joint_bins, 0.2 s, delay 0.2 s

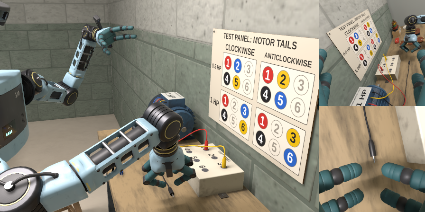R joints 70 37 -53 79 -96 92 -147, 577 -164 884, 11 39 -91, 99 2 13, 20, tips 19 -18 109, 19 18 109, -19 18 109, -19 -18 109. L joints 24 60 35 113 -61 75 -132, 419 312 1211, 61 -79 -7, -73 -53 -42, 112, tips 19 66 131, 19 -66 131, -19 -66 131, -19 66 131. Torso joints 569. Base. Camera 520 -834 1308, 4 95 -30, 100 -5 0

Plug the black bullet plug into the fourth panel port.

138 104 111 108 116 138 123 46 128 128 128 128 128 128 128 128 128 128 128 128 128 128 128 128 128 128 128 255 128 128 128 128 128 128 128 128 128 128 128 128 128 128 128 128
